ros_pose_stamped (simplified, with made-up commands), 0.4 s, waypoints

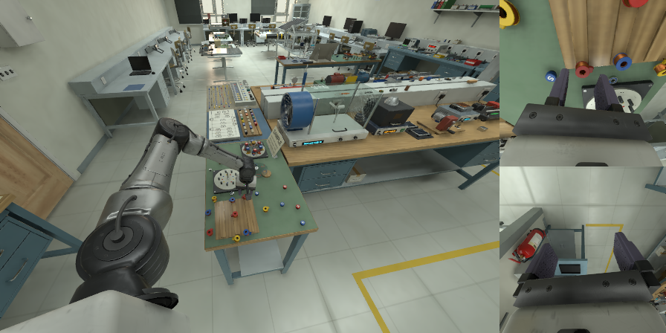R 363 -514 478, 0 0 -100, 0 100 0, 94. L 354 567 58, -5 0 -100, -90 43 4, 44. Base. Head 69 45. Camera 189 76 751, 25 67 -70, 93 -36 0
right_pose: {position: {x: 0.3633, y: -0.5137, z: 0.4783}, orientation: {x: 0.000, y: 1.000, z: 0.000, w: 0.000}}
right_gripper: {position: 0.0940}
left_pose: {position: {x: 0.3544, y: 0.5670, z: 0.0584}, orientation: {x: 0.532, y: -0.846, z: -0.013, w: 0.020}}
left_gripper: {position: 0.0440}
base: {forward: 0.0000, left: 0.0000, turn_left: 0.000}
head: {pan: 1.206, tilt: 0.778}

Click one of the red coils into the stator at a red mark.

right_pose: {position: {x: 0.3631, y: -0.5136, z: 0.4784}, orientation: {x: 0.000, y: 1.000, z: 0.000, w: 0.000}}
left_pose: {position: {x: 0.3526, y: 0.5666, z: 0.0272}, orientation: {x: 0.514, y: -0.858, z: -0.002, w: 0.001}}
base: {forward: -0.0001, left: 0.0000, turn_left: 0.000}
